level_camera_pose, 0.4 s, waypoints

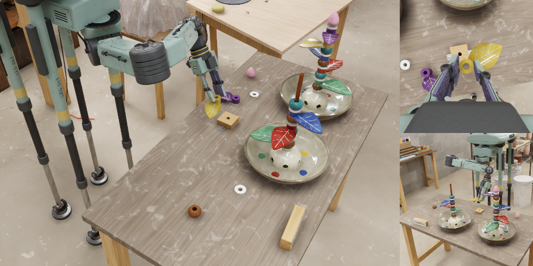R 59 879 1186, 35 87 -35, -70 0 -71, 31. Base. Camera 998, 0 67 74, 100 0 0
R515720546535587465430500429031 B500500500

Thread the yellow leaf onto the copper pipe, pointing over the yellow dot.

R525700538543587477454500411022
